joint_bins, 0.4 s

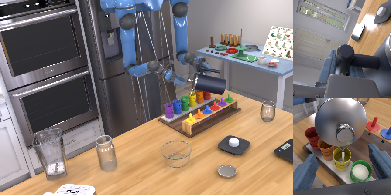R joints -6 -13 128 38 -70 129, 462 -48 196, 56 63 -53, 80 -58 16, 94. L joints -25 -8 121 -37 -36 -43, 568 80 278, 99 -6 -11, -12 -21 -97, 24. Torso joints 826. Base. Camera 2049 -1092 1049, -81 39 -44, 48 87 -11

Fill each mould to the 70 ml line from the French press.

128 128 128 128 128 128 255 126 128 128 123 128 131 0 128 128 128 128
